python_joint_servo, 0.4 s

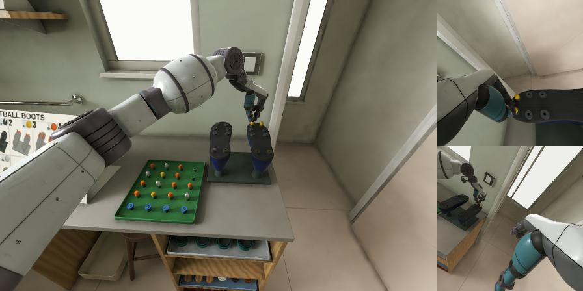R joints 105 82 -17 124 -85 110 -142, 469 -433 469, 0 0 -100, 100 0 0, 119, tips 21 -14 152, 30 130 154, 6 130 155. L joints 114 15 -66 67 82 -69 -14, 901 -106 190, 1 -1 -100, -48 88 -1, 0, tips 21 -48 153, 25 -66 155, 8 -55 93. Torso joints 369. Base. Head 3 36. Camera 243 5 514, 81 4 -59, 5 -100 0
right.servo_j([1.832, 1.433, -0.296, 2.164, -1.475, 1.913, -2.472])
right.gripper.move(0.119)
right.move_thumb(0.021, -0.014, 0.152)
right.move_index(0.030, 0.130, 0.154)
right.move_middle(0.006, 0.130, 0.155)
left.servo_j([1.982, 0.260, -1.159, 1.169, 1.436, -1.210, -0.239])
left.gripper.move(0.000)
left.move_thumb(0.021, -0.048, 0.153)
left.move_index(0.025, -0.066, 0.155)
left.move_middle(0.008, -0.055, 0.093)
torso.move(0.369)
base.move(0.000, 0.000, 0.000)
head.move(0.053, 0.628)

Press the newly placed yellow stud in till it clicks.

right.servo_j([1.832, 1.431, -0.297, 2.162, -1.477, 1.913, -2.473])
left.servo_j([1.968, 0.259, -1.161, 1.168, 1.429, -1.200, -0.243])
left.move_thumb(0.022, -0.054, 0.152)
left.move_index(0.026, -0.059, 0.154)
left.move_middle(0.008, -0.054, 0.089)
